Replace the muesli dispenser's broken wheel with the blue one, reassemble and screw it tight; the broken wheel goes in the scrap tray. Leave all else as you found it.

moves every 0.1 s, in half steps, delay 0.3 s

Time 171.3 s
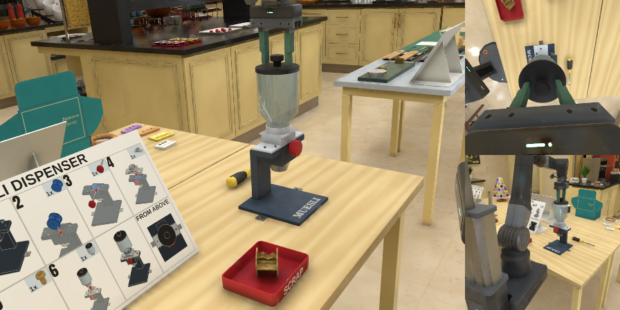C521 R526550522500600501420500559055e604465479

hold
R502480499
R504460499500500500540
R515446494498500501540
R531444486498500501540
R556450472500500500540
R579462460500500500540
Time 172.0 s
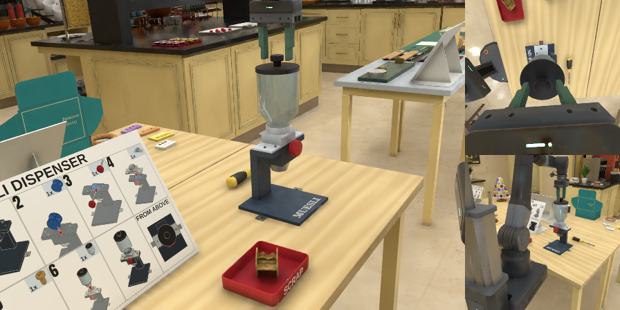C521 R526544522500600500420500559055e606464478

R598482452500500500539
R604502451
R595512455
R579512463
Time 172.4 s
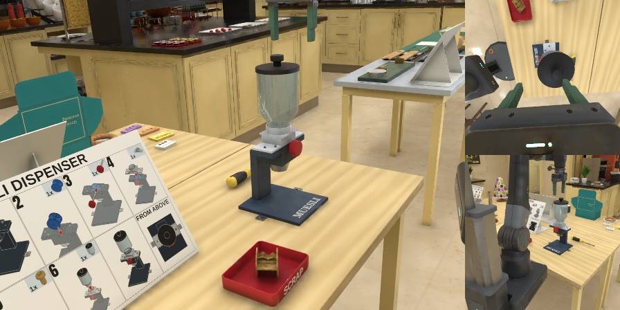C521 R540535515499600500420499559095e624458471

R557506473
R535502484
R516500492
hold
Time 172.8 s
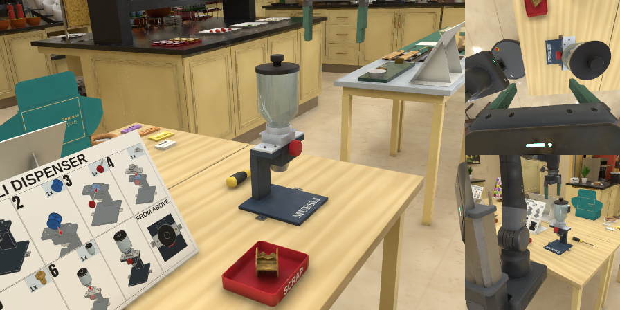C521 R559537506499600500420499559110e641456466

hold
hold
hold
hold
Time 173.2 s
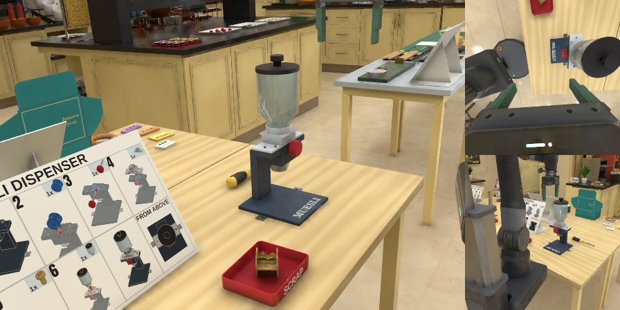C521 R562537505500600500420500559110e643456465

hold
R500500500
hold
hold
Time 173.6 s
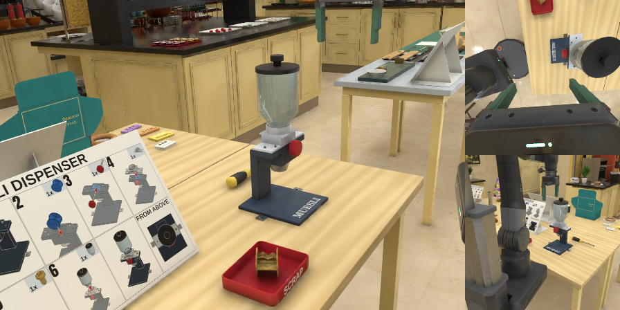C521 R562537505500600500420500559110e643456465

R500500500
hold
hold
hold
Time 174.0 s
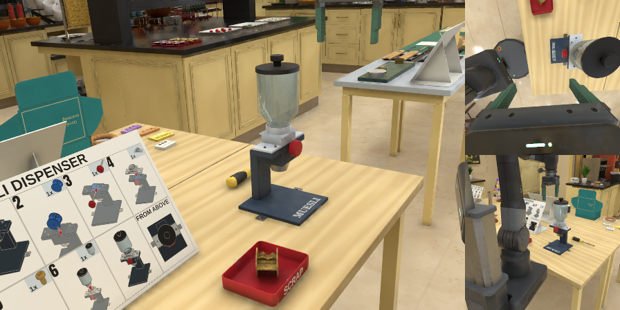C521 R562538505500600500420500559110e643456465

done
